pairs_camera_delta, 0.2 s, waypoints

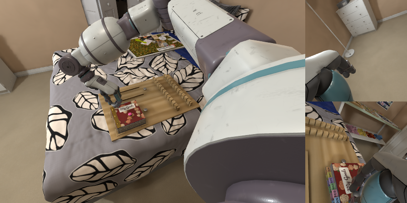R -205 6 709, 2 71 71, 96 18 -21, 10, tips 22 41 153, 33 71 154, 9 74 155. L -713 203 117, 0 71 71, 87 35 -35, 119, tips 22 14 152, 30 -130 154, 6 -130 154. Base. Head -60 45. Camera 1300, 0 -71 -71

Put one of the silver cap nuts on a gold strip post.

R: position x=-8 y=+13 z=+4 rotation rx=-0.1 ry=-4.4 rz=-4.3 grip=-10 thumb thumb_x=+1 thumb_y=+19 thumb_z=-6 index index_x=-2 index_y=-7 index_z=-3 middle middle_x=-1 middle_y=-10 middle_z=-4 | L: position x=+0 y=+0 z=+0 rotation rx=+0.1 ry=+0.0 rz=+0.0 | base forward=+0 left=-1 turn_left=+0.0 | head pan=+0.1 tilt=+0.0
